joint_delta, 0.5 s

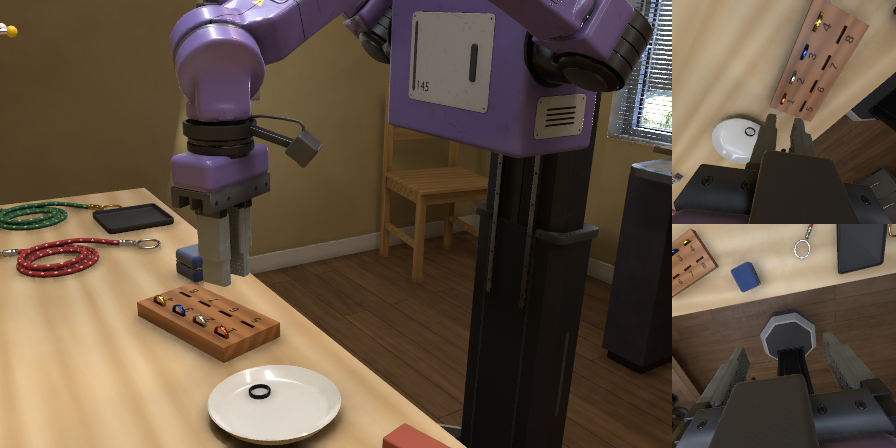R joints 135 16 58 89 106 93 -152, 488 -40 240, 0 0 -100, 0 -100 0, 94. L joints 124 -7 -12 65 36 -72 -50, 626 254 97, -1 0 -100, -87 -49 1, 20. Torso joints 756. Camera 863 851 353, -50 -81 -31, -85 52 2

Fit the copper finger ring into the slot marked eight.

R500500500499500501499500 L442502509468481539378500
